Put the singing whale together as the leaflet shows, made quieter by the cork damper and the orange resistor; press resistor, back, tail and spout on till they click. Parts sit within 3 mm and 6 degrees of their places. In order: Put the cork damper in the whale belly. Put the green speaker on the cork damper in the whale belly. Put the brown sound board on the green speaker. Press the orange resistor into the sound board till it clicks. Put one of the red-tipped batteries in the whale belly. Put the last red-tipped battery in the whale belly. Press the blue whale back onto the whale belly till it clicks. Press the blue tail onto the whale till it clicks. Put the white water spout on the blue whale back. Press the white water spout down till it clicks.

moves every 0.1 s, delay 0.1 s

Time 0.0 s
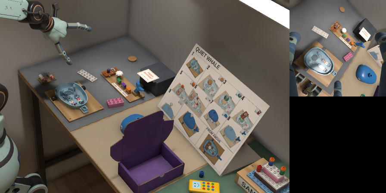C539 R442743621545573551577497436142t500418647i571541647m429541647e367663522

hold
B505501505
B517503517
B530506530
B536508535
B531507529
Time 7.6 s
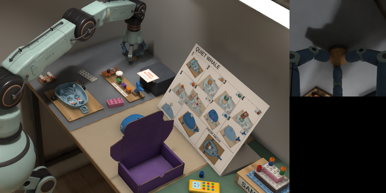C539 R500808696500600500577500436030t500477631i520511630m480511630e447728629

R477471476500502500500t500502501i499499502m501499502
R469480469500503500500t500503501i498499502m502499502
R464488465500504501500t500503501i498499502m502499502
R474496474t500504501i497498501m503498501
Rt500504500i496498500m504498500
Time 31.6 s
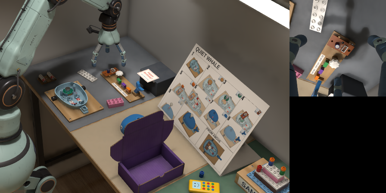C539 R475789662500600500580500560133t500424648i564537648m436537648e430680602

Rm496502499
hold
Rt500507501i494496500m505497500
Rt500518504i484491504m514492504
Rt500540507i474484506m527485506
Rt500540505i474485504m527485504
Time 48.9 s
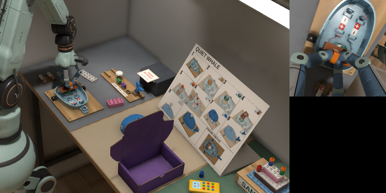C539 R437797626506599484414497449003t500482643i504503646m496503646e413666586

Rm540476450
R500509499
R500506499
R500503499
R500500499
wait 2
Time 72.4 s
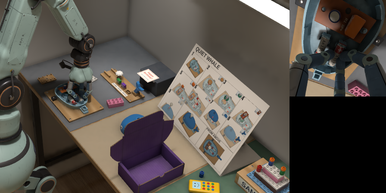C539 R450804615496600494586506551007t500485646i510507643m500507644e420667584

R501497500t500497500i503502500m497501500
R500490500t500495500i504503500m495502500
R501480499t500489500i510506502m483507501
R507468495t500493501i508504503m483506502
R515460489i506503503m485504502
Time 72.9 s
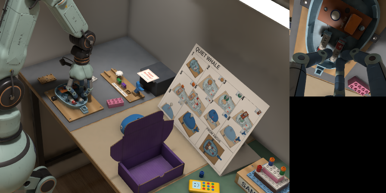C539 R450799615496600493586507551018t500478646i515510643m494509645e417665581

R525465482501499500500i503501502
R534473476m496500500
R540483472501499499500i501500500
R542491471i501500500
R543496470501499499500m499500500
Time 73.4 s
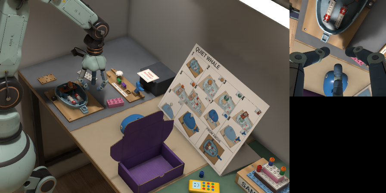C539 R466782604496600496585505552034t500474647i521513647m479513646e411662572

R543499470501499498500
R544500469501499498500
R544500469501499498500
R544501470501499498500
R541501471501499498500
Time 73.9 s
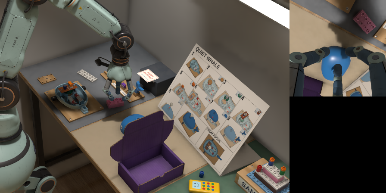C539 R491781588498600499585502553035t500474647i522513646m478513646e423666573

R535500476
R526500482500499499500
R514500491
hold
R500500500
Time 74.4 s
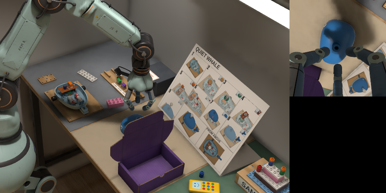C539 R508781577499600500584500555035t500474647i522513646m478513646e434670572

hold
R500503499500501500500
R502517497500503500500
R504530495500505500500
R503530496500504500500
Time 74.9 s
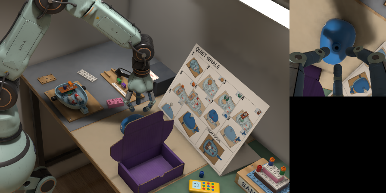C539 R508784577500600500585500553035t500474647i522513646m478513646e436671572

R501522498
R500514500
R500509500
R500505500
R500503500
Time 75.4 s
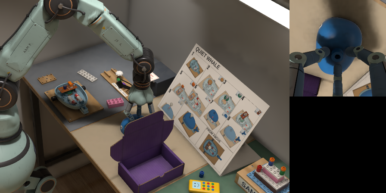C539 R509795576500600500587500550035t500474647i522513646m478513646e442675572

hold
hold
hold
Rt500506500i496498500m504498500
hold
Rt500506500i496498500m504498500
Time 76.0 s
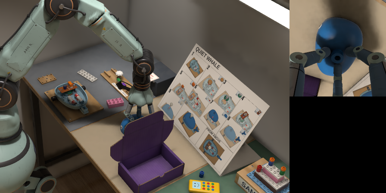C539 R509796576500600500587500550031t500477647i521512647m479512646e442675572

Rt500506500i496498500m504498500
Rt500506500i496498500m504498500
Rt500506500i496497500m504497500
Rt500501499i498499500m500499500
Rt500509496i490494495m510494495
Rt500516491i481489488m519488488
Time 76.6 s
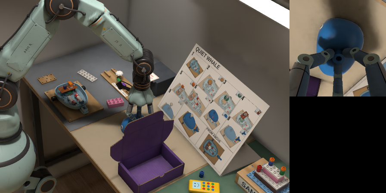C539 R509796576500600500587500550021t500484647i516510647m483510647e442675572

Rt500522487i474485482m526485482
R500497500
R500492500
R499483500t500520489
R499475500
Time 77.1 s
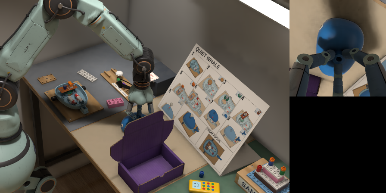C539 R509793576500600500587500550017t500486646i515509646m485510646e441675572

R493469505
R483465514
R472470523500502500500
R463483529500503500500
R460493532500503501500
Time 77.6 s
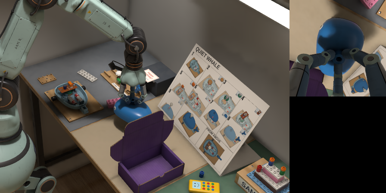C539 R499777583501600500587499549017t500486646i515509646m485510646e428667572

R459498533500503501500
R459500533500504501500
R459500533500504501500
R458500533500503500500
R458501533501503500500
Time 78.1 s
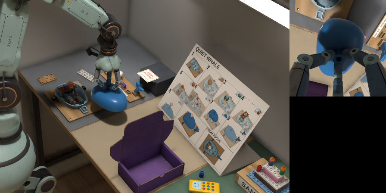C539 R476776600500600499590500543017t500486646i515509646m485510646e412662572

R458501532501504501500
R458500532501504501500
R457500530501504501500
R455501528500504501500
R461504521
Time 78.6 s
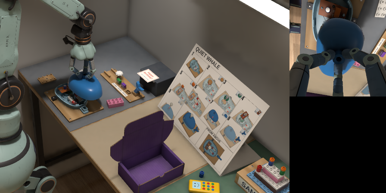C539 R451776617501600499593500536017t500486646i515509646m485510646e403660567

R470509511501501501500
R481509503501501501500
R492505500
R499501500
hold
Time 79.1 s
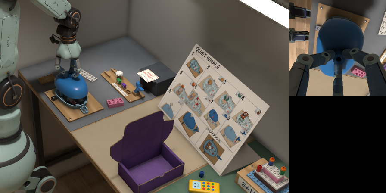C539 R440779621500600500594500534017t500486646i515509646m485510646e402660565

hold
R499506500501500500500
R498513500
R498514500
R499512500
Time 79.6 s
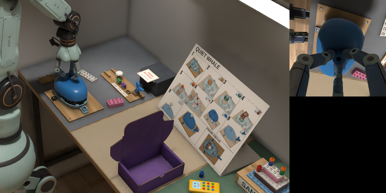C539 R439783620500600500594500534017t500486646i515509646m485510646e403660566

R500508500
R500506500
R500504500
R500504500
R500505500
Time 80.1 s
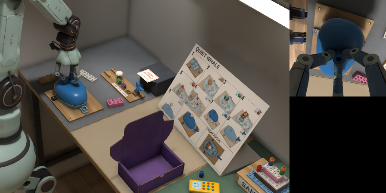C539 R439787621500600500594500534017t500486646i515509646m485510646e406660569

R500505500
R500505500
R500507500
R500508500
R500510500
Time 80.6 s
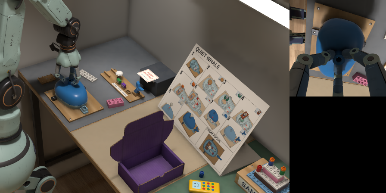C539 R439789621500600501594500534017t500486646i515509646m485509645e406661571

R500511500
R500513500
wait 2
R500510500
R500506500
R500503500
R500500500
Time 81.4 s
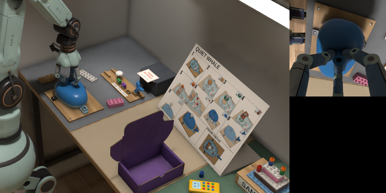C539 R439789620500600501594500534017t500486646i514509645m485510645e407661571

R500500500
hold
hold
R500499500
R500498500
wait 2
Rt500511495i487492493m513492493
Rt500500499i499500500m501500500
Rt500498500i502501500m498501500
Rt500496500i503502500m497502500
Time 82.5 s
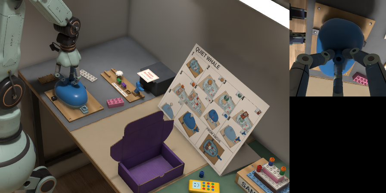C539 R439788620500600500594500534020t500485646i516510646m484510646e406661570

Rt500492500i505503500m494503500
Rt500491500i506503500m494503500
Rt500494500i503501500m497501500
hold
R500498500
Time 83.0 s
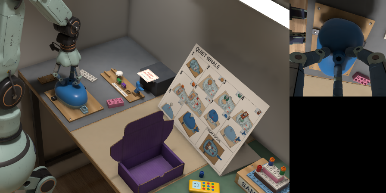C539 R439788620500600500594500534034t500475646i521513646m478513646e406661570

R500493500m501499500
R501488500
R501484500m500500501
R511483500500499500500
R528486501501498500500
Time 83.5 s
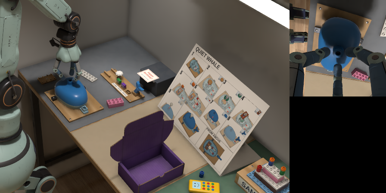C539 R440782621500600501594500535034t500475646i521512646m478513646e404660567

R542491502501497499500
R549496502501496499500
R551499502502494499500
R551500502503493498500
R551500502503493498500
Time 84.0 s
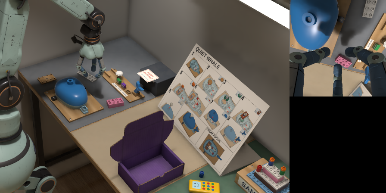C539 R464779622500600504591498542034t500475646i521512646m478513647e410662573

R551500502503493498500
R551500502503493498500
R551500502503493498500
R551500502503493497500
R550500502503494497500
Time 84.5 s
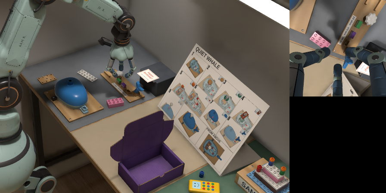C539 R493779624502599510584493554034t500475646i521512646m478513647e425668581

R543504502502495498500
R530510501501497499500
R517511501501498499500
hold
hold
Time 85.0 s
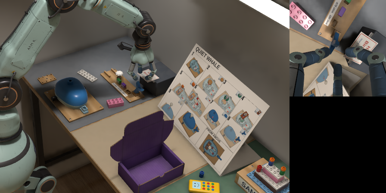C539 R510782626502599513580490559034t500475646i521512646m478513647e439676585

hold
hold
R500515499500502500500
R500529497500504500500
R500528498
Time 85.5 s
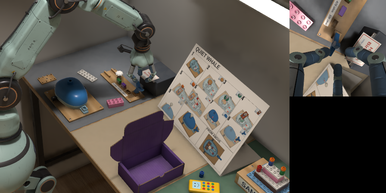C539 R510787625503599513581490558034t500475646i521512646m478513647e439677585

R500521499
R500514500
R500509500
R500505500
R500503500
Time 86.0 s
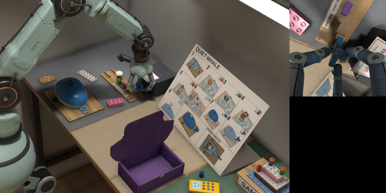C539 R510796625503599513582490556034t500475646i521512646m478513647e443681587

R500501500500501500500
hold
R500500500
hold
Rt500504501i497498501m505497500
hold
Rt500505500i496498500m505497500
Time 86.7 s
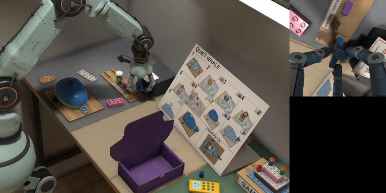C539 R510796625503599513582490556033t500476646i521512646m479512647e444681587

Rt500506500i495497500m505497500
Rt500506500i495497500m505497500
Rt500505500i495497500m505497500
Rt500501499i495497499m505497499
Ri494496499m501499499
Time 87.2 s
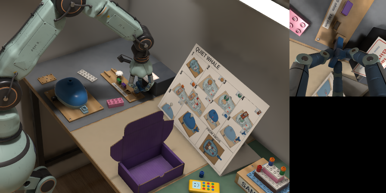C539 R510796625503599513582490556018t500483647i515509647m485509647e444681587

Ri494496499
hold
Rt500509496i491494494m511493494
Rt500525486i474484478m529483479
Rt500536474i463477459m539477461
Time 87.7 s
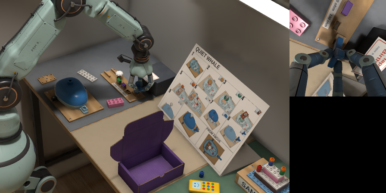C539 R510796625503599513582490556013t500482647i510507647m488507646e444681587

Rt500538471i464476458m535476461
R500499500i464476457m533476463
R500494500m532476463
R500489499
R503484495m532475463
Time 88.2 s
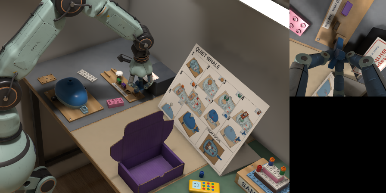C539 R510795625503599513582490556005t500485645i505507644m495506643e443681587

R506482489
R511484475
R516486461
R514489453499500501500m531474463
R506491452
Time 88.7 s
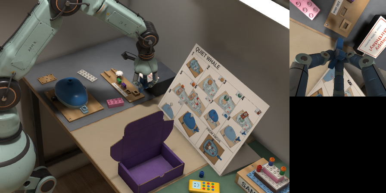C539 R515787614503599513582490556005t500485645i505507644m495506643e442678582

R489494456499499501500
R472497464499499501500t500536473m535477460
R459499477498500501500
R452500490498500502500
R448500498
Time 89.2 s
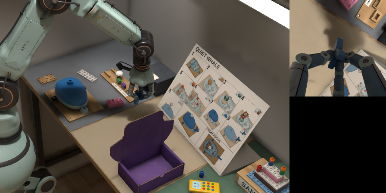C539 R507784593502599512582492556005t500485645i505507644m495506643e434671574

R447501502499500502500
R447501504499500502500
R448500506499500502500
R449500506499499502500
R452501505499499502500
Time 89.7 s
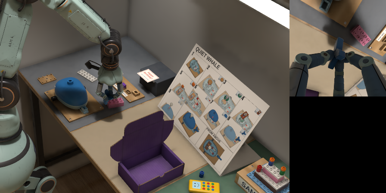C539 R478784593500600510582495557005t500485645i505507644m495506643e414662571

R462504503499500502500
R473506502
R487504501
hold
hold
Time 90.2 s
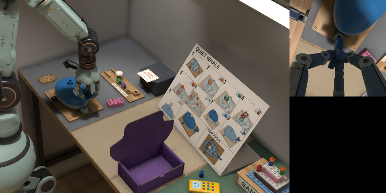C539 R460785594498600508582497557005t500485645i505507644m495506643e403660568

hold
R502507500502501500500
R503513499503502500500
R502513498502502500500
R500511499
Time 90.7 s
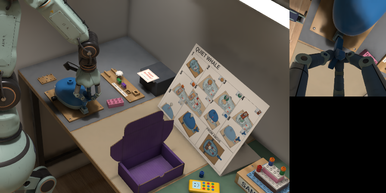C539 R460788593498599511583496556005t500485645i505507644m495506643e406660569

R500509500
R500506501
R500505500
R500505500
R500506500
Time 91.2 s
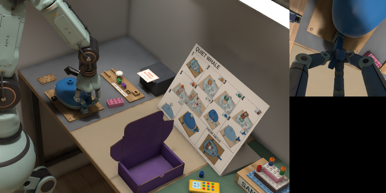C539 R460793593498599511583496555005t500485645i505507644m495506643e410661570

R500506500
R500506500
R500508501m534476460
R499510501
R499512501500500500500
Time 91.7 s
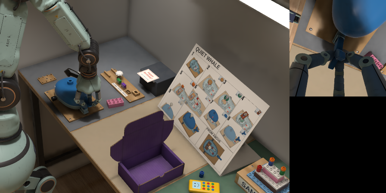C539 R460794593498599512583495555005t500485645i505507644m495507643e411662571

Rt500535474
Ri465475459
R500509501
R500506501
R499503501
R499501501i465475458
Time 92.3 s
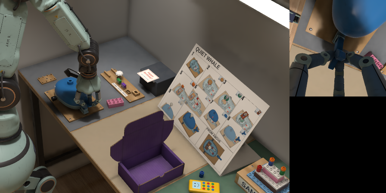C539 R460794593498599512583495555005t500486644i505507644m495507643e411662571

hold
R500501501
hold
hold
R500500500
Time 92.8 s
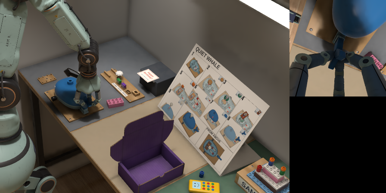C539 R460794593498599511583495555005t500486644i505507644m496507643e411662571

R500499500
hold
R500499500
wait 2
Rt500519489i479485482m520486483
Rt500501500i499500500m501500500
Rt500498500i502501500m499501500
Rt500496500i503502500m497502500
Rt500489500i512506500m489505501
R500500500t500483500i516506501m484506502
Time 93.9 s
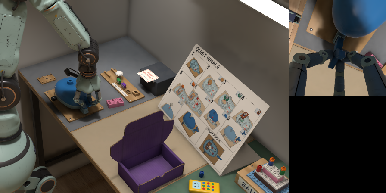C539 R460794593498599512583495555012t500482645i508509645m493509643e410662570

Rt500489501i515505502m483506503
Rt500497501i510503502m489503502
Ri505501501m494501501
hold
R500498500i502500500
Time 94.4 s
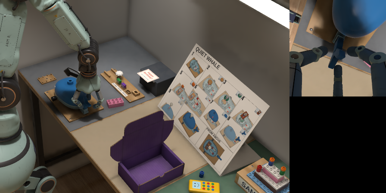C539 R460794593498599512583495555042t500470646i524515647m475515646e410662570

R500493500
R500487500t500499500
R500482500
R503477506
R509471518
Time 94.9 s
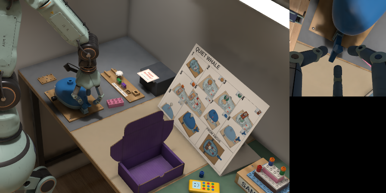C539 R460787594498599512583495555043t500470646i526515647m475515646e406660569

R515474531499500500500
R520486541498499500500
R523496546498499500500
R524499548498499500500
R524499547498499499500
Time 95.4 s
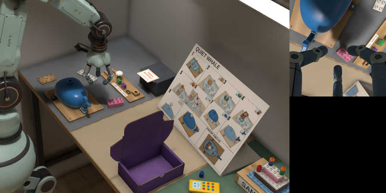C539 R469778614498600508583497556043t500470646i526515647m475515646e409661571

R524500547498499499500
R523500548498499499500
R524500549498499499500
R523504547498499499500
R522511544498499500500
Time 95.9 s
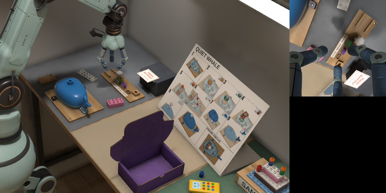C539 R481778641499600503582499558043t500470646i526515647m475515646e425670586

R517518535498499500500
R511523521499499499500
R505519508
R501509502
hold
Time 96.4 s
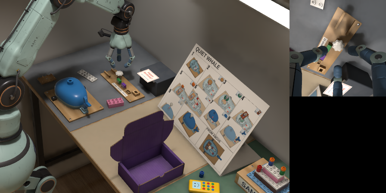C539 R487788654500600500581501559043t500470646i526515647m475515646e435681599

hold
hold
R500512501500501500500
R499524501500502500500
R500525501500502500500
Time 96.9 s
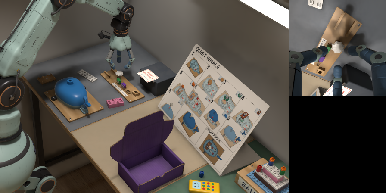C539 R487792655500600500581500558043t500470646i526515647m475515646e435681600

R500520501
R500514500
R500509500
R500505500
R500503500
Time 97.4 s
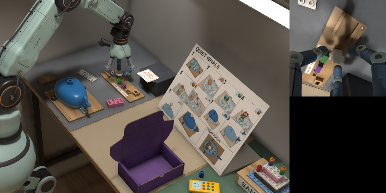C539 R487800655500600500582500557043t500470646i526515647m475515646e438685603

hold
R500501500
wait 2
Rt500505500i496498500m504498500
hold
Ri496498500m504498500
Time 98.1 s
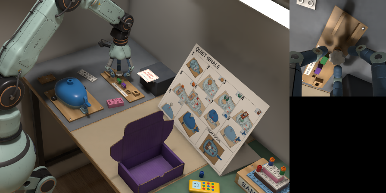C539 R487801655500600500582500557042t500471646i525515647m475514646e438686603

Rt500505500i496497500m504498500
Rt500505500i496497500m504498500
Ri496497500m504498500
Ri495498500m504497500
Rt500499500i495498500m499500500
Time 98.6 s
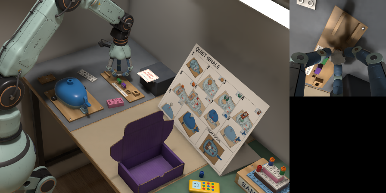C539 R487801655500600500582500557028t500478647i519511647m481512647e438686603

Rt500508497i490495496m509494496
Rt500516493i481489489m519489489
R500499500t500517492i482489488m521488488
R500494500t500515493i483490490m519489489
R500487500
